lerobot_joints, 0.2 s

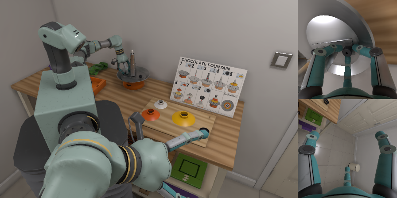R joints 95 116 -35 135 -88 92 -126, 259 -403 447, 80 19 -57, 46 -81 36, 142, tips 0 -82 147, 71 41 147, -71 41 147. L joints 30 85 -33 63 130 -95 -25, 372 680 94, 19 -18 -97, -86 44 -25, 30, tips 0 23 146, 19 -12 145, -21 -11 147. Torso joints 412. Camera 103 -636 820, 26 76 -59, 95 -32 0
{"right_j1.pos": 95.1, "right_j2.pos": 115.7, "right_j3.pos": -35.3, "right_j4.pos": 135.0, "right_j5.pos": -87.9, "right_j6.pos": 92.2, "right_j7.pos": -125.8, "right_grip.pos": 100, "right_thumb_x.pos": 0.0, "right_thumb_y.pos": -81.8, "right_thumb_z.pos": 146.7, "right_index_x.pos": 70.7, "right_index_y.pos": 40.7, "right_index_z.pos": 146.7, "right_middle_x.pos": -70.7, "right_middle_y.pos": 40.7, "right_middle_z.pos": 146.7, "left_j1.pos": 30.1, "left_j2.pos": 85.1, "left_j3.pos": -33.4, "left_j4.pos": 63.0, "left_j5.pos": 130.5, "left_j6.pos": -95.2, "left_j7.pos": -25.1, "left_grip.pos": 21, "left_thumb_x.pos": 0.0, "left_thumb_y.pos": 23.1, "left_thumb_z.pos": 146.3, "left_index_x.pos": 18.5, "left_index_y.pos": -11.8, "left_index_z.pos": 145.4, "left_middle_x.pos": -20.6, "left_middle_y.pos": -10.6, "left_middle_z.pos": 146.7, "t1.pos": 411.9}

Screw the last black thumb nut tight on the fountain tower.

{"right_j1.pos": 95.1, "right_j2.pos": 115.7, "right_j3.pos": -35.2, "right_j4.pos": 135.0, "right_j5.pos": -87.8, "right_j6.pos": 92.2, "right_j7.pos": -125.8, "right_grip.pos": 100, "right_thumb_x.pos": 0.0, "right_thumb_y.pos": -81.8, "right_thumb_z.pos": 146.7, "right_index_x.pos": 70.7, "right_index_y.pos": 40.7, "right_index_z.pos": 146.8, "right_middle_x.pos": -70.7, "right_middle_y.pos": 40.7, "right_middle_z.pos": 146.8, "left_j1.pos": 31.4, "left_j2.pos": 85.0, "left_j3.pos": -34.5, "left_j4.pos": 62.4, "left_j5.pos": 130.8, "left_j6.pos": -95.6, "left_j7.pos": -4.5, "left_grip.pos": 23, "left_thumb_x.pos": 0.0, "left_thumb_y.pos": 23.9, "left_thumb_z.pos": 146.3, "left_index_x.pos": 20.3, "left_index_y.pos": -11.6, "left_index_z.pos": 146.3, "left_middle_x.pos": -22.3, "left_middle_y.pos": -11.9, "left_middle_z.pos": 146.6, "t1.pos": 411.9}
